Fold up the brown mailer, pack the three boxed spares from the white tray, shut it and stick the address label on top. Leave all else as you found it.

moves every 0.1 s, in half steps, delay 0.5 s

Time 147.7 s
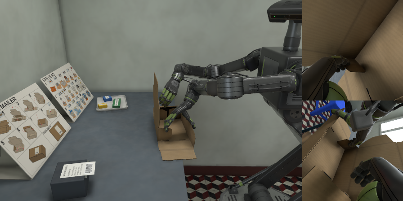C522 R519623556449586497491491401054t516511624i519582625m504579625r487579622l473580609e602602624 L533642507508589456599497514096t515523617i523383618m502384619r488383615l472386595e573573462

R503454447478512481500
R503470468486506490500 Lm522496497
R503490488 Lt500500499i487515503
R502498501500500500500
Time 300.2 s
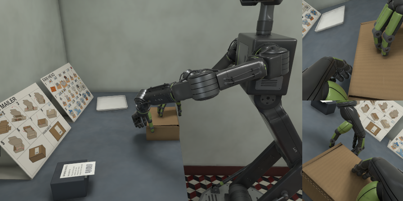C522 R524634534496598483402492480090t515495625i521599625m505600625r488599622l473597606e589613610 L494640511524597505547493412070t515496624i522412625m504410625r488410622l473410609e543564440

hold
Rm499501501
hold
hold
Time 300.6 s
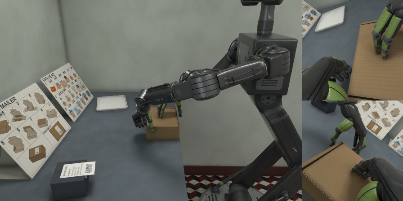C522 R524634534495598483402492480090t515495625i521599625m504601625r488599622l473597606e589614610 L494640511524597505547493412070t515496624i521411625m504410625r488410622l473410609e543564440

hold
R504486501m499500501 L490480483t500488500i500512500m500512500r500511500l499511500
R503458505502498492500 L482460462r500512500
R494442521504490495500 L487440444500498500500t500489500i500512500m500512500r500512500l500510500
R489448545507480498500m500499500 L498428435499496502500t500491500m500505500r500505500
R486464563511474497500m501499500 L499430429502492509500t500498500i500505500m500505500r500505500l500504500e532460438
R483476574513470498500 L497442431502486513500t500498500i500504500m500505500r500504500e536466439
R480482579513468498500 L491464437503480518500i500501500m501500500e544480440
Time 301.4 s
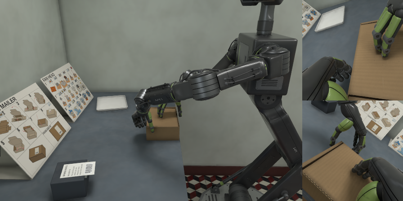C522 R524632535497599484402494480090t515495625i521599625m504601626r488599622l473597606e586612609 L492638508524597505547493412058t515490624i521417626m504416625r488416622l473417610e544563438

R478486577513468498500 L488482447506476523500t501490498i500505499m500502499l500501500e542488446
R478486577513468498500 L486492452506476524500t500497500i500501500m500501500
R482486572513470498500 L487496457506476524500t501491499i500506499m500503500
R491490547509482498500 L486498461506474524500t500502501i500499501m500499501
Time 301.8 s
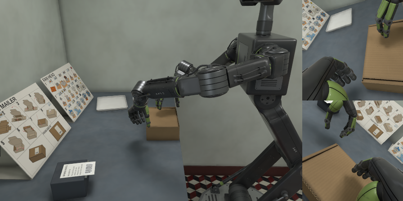C522 R521623545502600490407498465090t515495625i521599625m504600626r488599622l473597606e583603619 L491624493520598508551496414040t515481624i521426625m504425625r488425622l473424609e551554424

R499496516502494499500 L488500461506474524500i500498500m500500501
L489500464504476522500
L489500466504478522500t500502500m500501500
R502498501 L490502470504480522500
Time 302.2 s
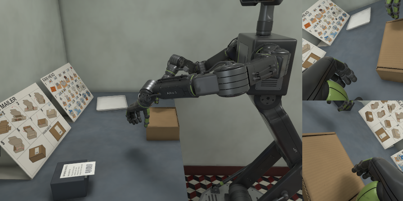C522 R516620563505600502418505443090t515495625i521599625m504600626r488599622l473597606e583594629 L487620481501599513565509425032t515476624i521430625m504428625r488427622l473425609e560553413

L493502473505482520500t500501500
L491500473505482518500
L486500467507478521500
L486500461506476524500
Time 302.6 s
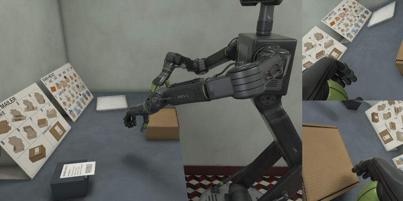C522 R516619566506600504421507439090t515495625i521599625m504600626r488599622l473597606e583594630 L483621473481597515575524439034t515477624i521429625m504428626r488427622l473425609e566551408

L485500458505474526500
L484500460505474526500
L486502461507474527500
L486502461507474527500e534576512
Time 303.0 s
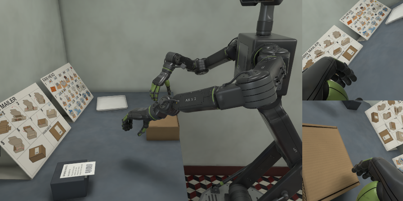C522 R516619566506600504421507439090t515495625i521599625m504600626r488599622l473597606e583593629 L480621466465593515579537451035t515478624i521428625m504428625r488427622l473425609e573562404

L486502461505474526500e531574517
L485502458505472526500
L484502460505474526500
L486504461506474524500
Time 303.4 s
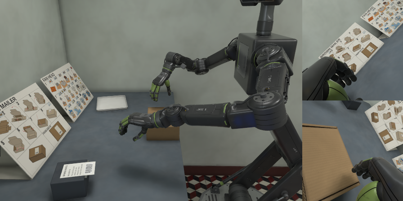C522 R516619566506600504421507439090t515495625i521599625m504600626r488599622l473597606e583594629 L476622457446584510578554467035t515478624i521428625m504428625r488428622l473425609e582576402

L486504463506474524500
L486502463505474526500e510562544
L486502463503474526500
L486504463504474524500
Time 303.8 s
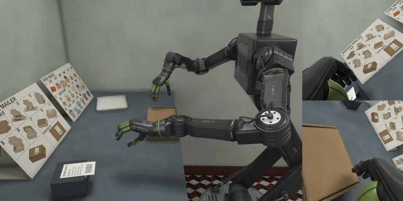C522 R516619566506600504421507439090t515495625i521599625m504600626r488599622l473597606e583593629 L472622448430571501570569484035t515478624i521428625m504428625r488428622l473425609e588591407

L485504465506474524500
L486502469504476524500
L493498481502486515500
hold
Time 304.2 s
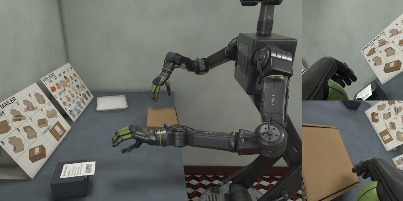C522 R516619566506600504421507439090t515495625i521599625m504600626r488599622l473597606e583593629 L468623439419557489557582500035t515478624i521428625m504428625r488428622l473425609e591605416

hold
hold
hold
L501498502
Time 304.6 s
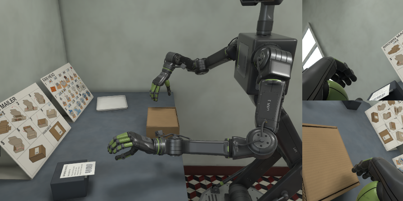C522 R516619566506600504421507439090t515495625i521599625m504600626r488599622l473597606e583593629 L464624431413543476542590511035t515478624i521428625m504428625r488428622l473425609e588611424

hold
L501498502
hold
hold
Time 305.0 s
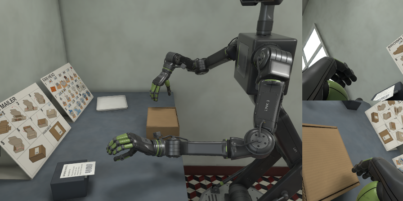C522 R516619566506600504421507439090t515495625i521599625m504600626r488599622l473597606e583593629 L464623431413542476541591512035t515478624i521428625m504428625r488428622l473425609e588611424

hold
L486522504500498500500
L466548509500496500500
L457554511500494500500
L459546507
L462528504500498500500
L463512500
L461504497
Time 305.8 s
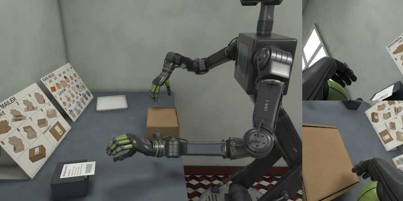C522 R516619566506600504421507439090t515495625i521599625m504600626r488599622l473597606e583593629 L462627431413543475541590512035t515478624i521428625m504428625r488428622l473425609e584613429

L464500496
L478496496
hold
hold
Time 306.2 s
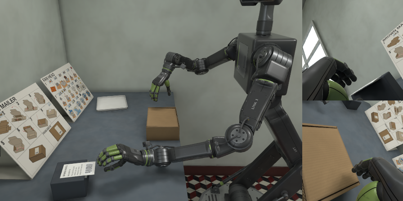C522 R515619566506600504421507439090t515495625i521599625m504600626r488599622l473597606e583593629 L452636432414542472540591513035t515478624i521428625m504428625r488428622l473425609e573611438

hold
hold
hold
hold
